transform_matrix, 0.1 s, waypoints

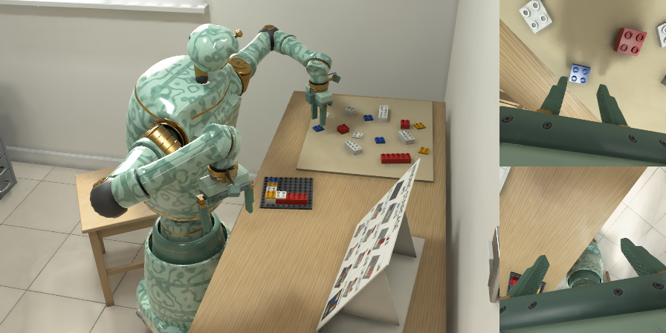R 403 -410 234, 1 1 -100, -55 -83 -1, 110. L 350 407 57, 0 1 -100, 76 -65 -1, 46. Base. Camera 971 -1417 1144, -37 74 -56, 91 42 -5
right matrix: 0.834 -0.552 0.005 0.403 -0.552 -0.834 0.005 -0.410 0.002 -0.007 -1.000 0.234; gripper: 0.110
left matrix: 0.646 0.763 -0.002 0.350 0.763 -0.646 0.008 0.407 0.005 -0.007 -1.000 0.057; gripper: 0.046
base: 0.000 0.000 0.000

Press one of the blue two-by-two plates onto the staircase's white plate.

right matrix: 0.842 -0.539 0.004 0.404 -0.539 -0.842 0.005 -0.410 0.001 -0.007 -1.000 0.233
left matrix: 0.647 0.763 -0.003 0.348 0.763 -0.647 0.013 0.413 0.007 -0.011 -1.000 0.054
